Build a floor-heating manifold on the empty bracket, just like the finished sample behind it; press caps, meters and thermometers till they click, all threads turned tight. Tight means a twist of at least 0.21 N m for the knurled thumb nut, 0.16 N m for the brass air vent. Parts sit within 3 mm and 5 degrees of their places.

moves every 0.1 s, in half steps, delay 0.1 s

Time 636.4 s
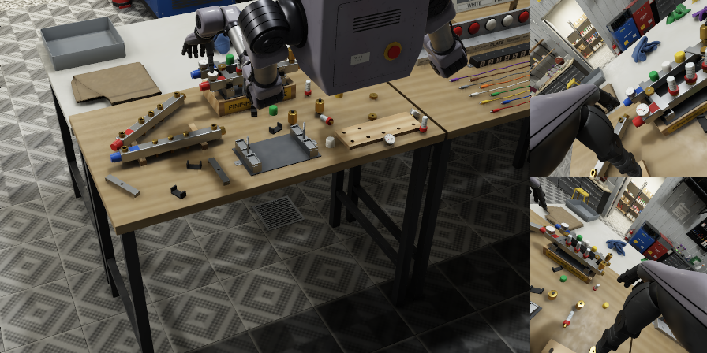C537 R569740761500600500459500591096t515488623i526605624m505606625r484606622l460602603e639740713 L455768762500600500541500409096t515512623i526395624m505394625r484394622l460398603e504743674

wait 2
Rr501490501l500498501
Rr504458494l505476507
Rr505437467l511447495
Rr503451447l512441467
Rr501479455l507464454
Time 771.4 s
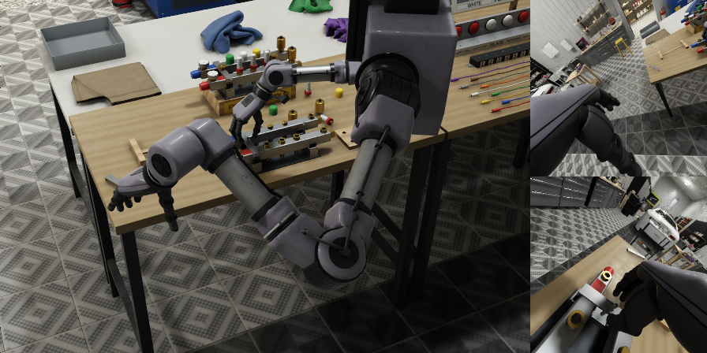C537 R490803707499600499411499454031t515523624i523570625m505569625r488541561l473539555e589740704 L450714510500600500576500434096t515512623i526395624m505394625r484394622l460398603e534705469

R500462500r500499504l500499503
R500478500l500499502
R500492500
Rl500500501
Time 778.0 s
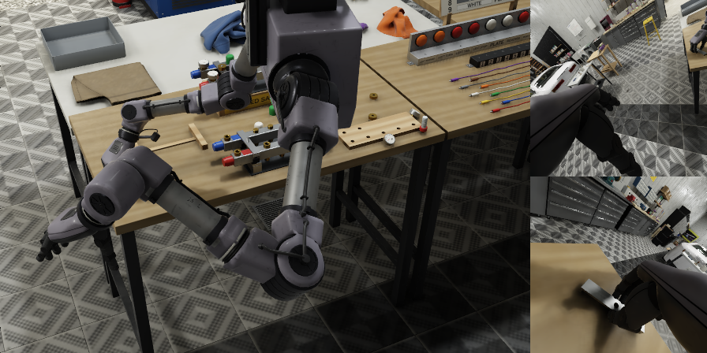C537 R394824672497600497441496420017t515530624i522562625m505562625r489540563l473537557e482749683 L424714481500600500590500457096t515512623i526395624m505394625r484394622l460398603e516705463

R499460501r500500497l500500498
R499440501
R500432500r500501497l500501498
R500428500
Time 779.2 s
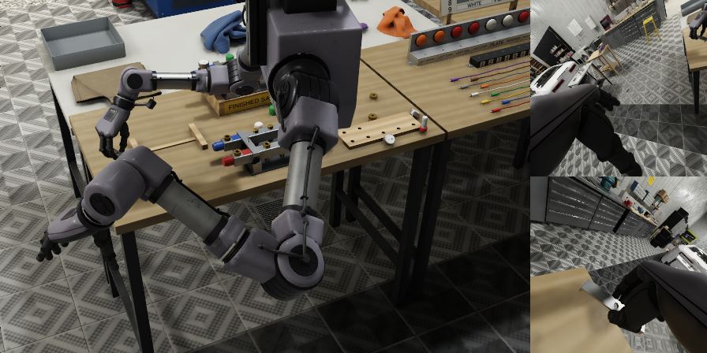C537 R394795672497600498441496420017t515530624i522562625m505562625r488542556l472539551e488744695 L424714481500600500590500457096t515512623i526395624m505394625r484394622l460398603e516705463

R497498500
B499500499
B494499494
B484497485
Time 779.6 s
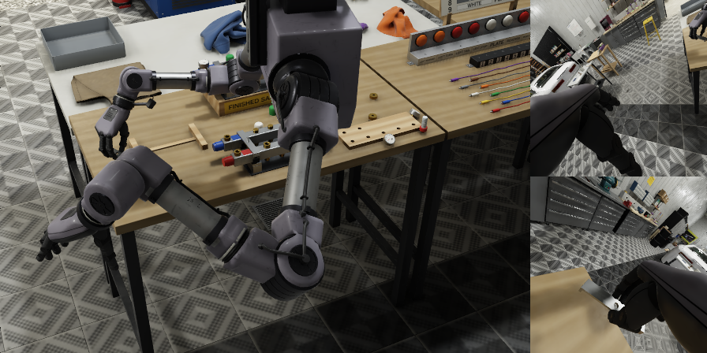C537 R394795673497600497440496420017t515530624i522562625m505562625r488542556l472539551e488744695 L424714481500600500590500457096t515512623i526395624m505394625r484394622l460398603e516705463

B472495474
B460493462
B451492453
B445491447
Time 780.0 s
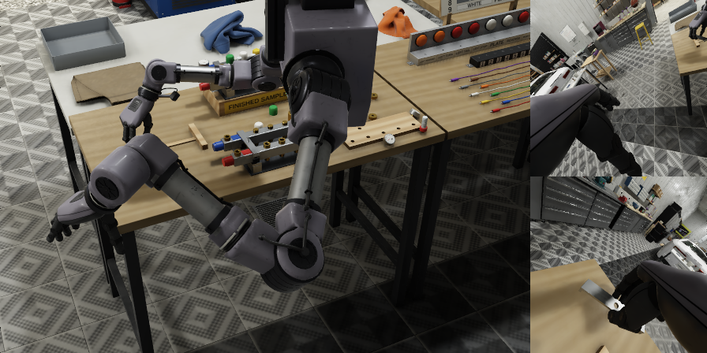C537 R414795688497600498434496425017t515530624i522562625m505562625r488542556l472539551e505744701 L427714495500600500586500449096t515512623i526395624m505394625r484394622l460398603e516705468

B439491441
B435491437
B432490434
B433490435
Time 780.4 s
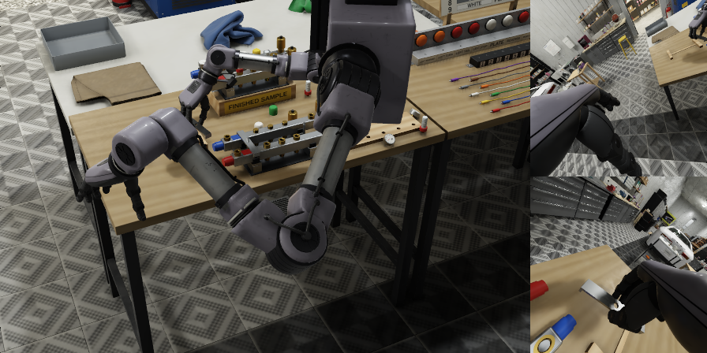C537 R456795713497600498422496438017t515530624i522562625m505562625r488542556l472539551e547744710 L435714521501600500576500435096t515512623i526395624m505394625r484394622l460398603e519706479

B436491438
B441492444
B447492450
R500500500 B457493458
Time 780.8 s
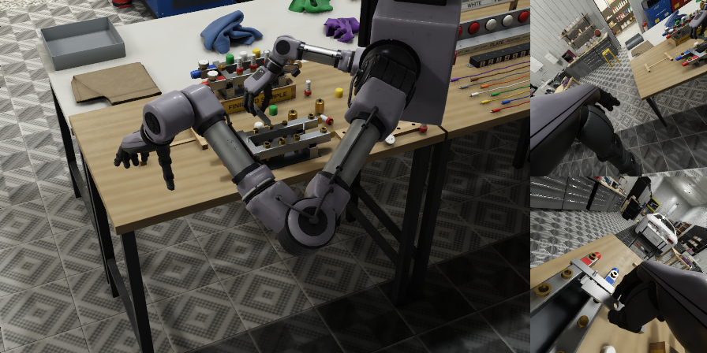C537 R503795731496600499412496453017t515530624i522562625m505562625r488542556l472539551e593744712 L449714545501600500563500423096t515512623i526395624m505394625r484394622l460398603e523706489

B468494468
B479496479
B490498490
hold
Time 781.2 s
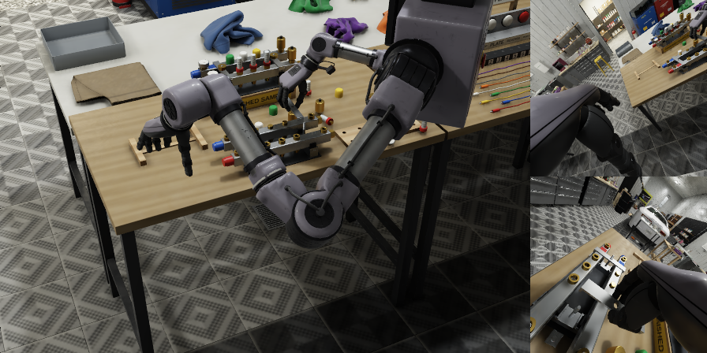C537 R527795737496600499408496460017t515530624i522562625m505562625r488542556l472539551e619744710 L457714556500600500556500417096t515512623i526395624m505394625r484394622l460398603e527705495

hold
hold
hold
R506500494
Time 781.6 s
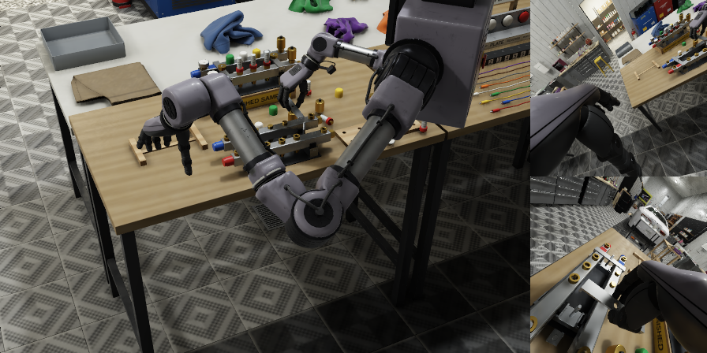C537 R526795737496600499408496460017t515530624i522562625m505562625r488542556l472539551e619744710 L456714556500600500556500417096t515512623i526395624m505394625r484394622l460398603e527705495

R514502486500498500500
R528508471500496500500
R539512460500494497500
R539522460500494497500
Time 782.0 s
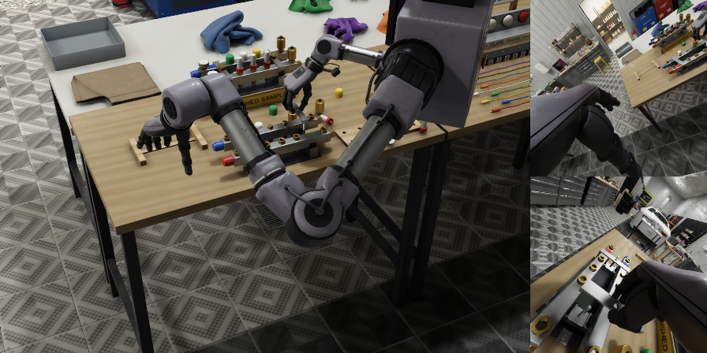C537 R530796733497600499409497459017t515530624i522562625m505562625r488542556l472539551e623744709 L456714556500600500556500417096t515512623i526395624m505394625r484394622l460398603e527705495

R529526470500494500500
R514522483
R504514493
R501508499
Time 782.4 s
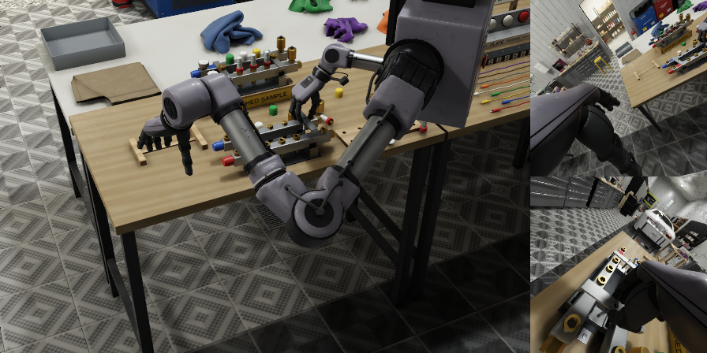C537 R536801727497600499410497456017t515530624i522562625m505562625r488542556l472539551e630745705 L456714556500600500556500417096t515512623i526395624m505394625r484394622l460398603e527705495

hold
hold
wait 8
R497498500
hold
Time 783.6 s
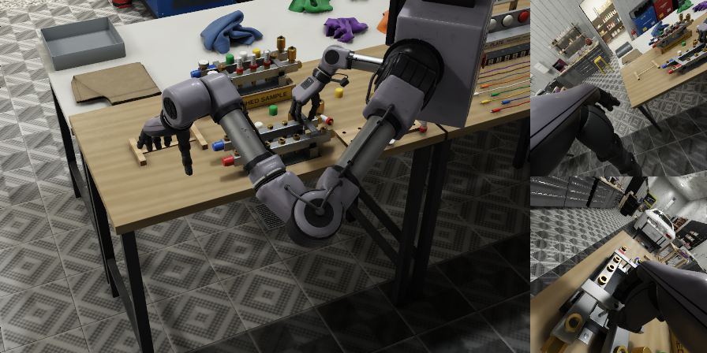C537 R536802727497600499410497456017t515530624i522562625m505562625r488542556l472539551e630746705 L456714556500600500556500417096t515512623i526395624m505394625r484394622l460398603e527705495

R497500500
hold
hold
hold
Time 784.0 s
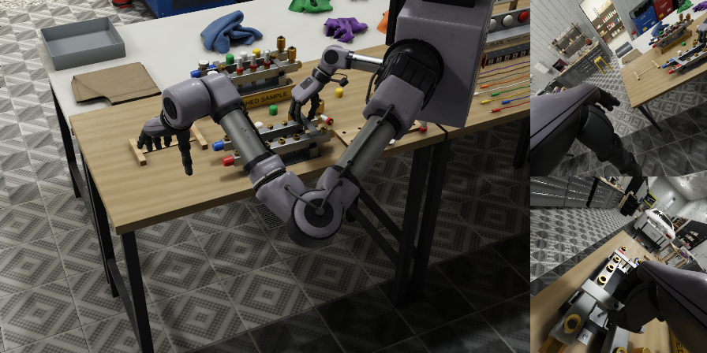C537 R535802727497600499410497456017t515530624i522562625m505562625r488542556l472539551e629746705 L456714556500600500556500417096t515512623i526395624m505394625r484394622l460398603e527705495

R500500500499500499500
R500502503497500500500
R500504503
R500506503
R499508499
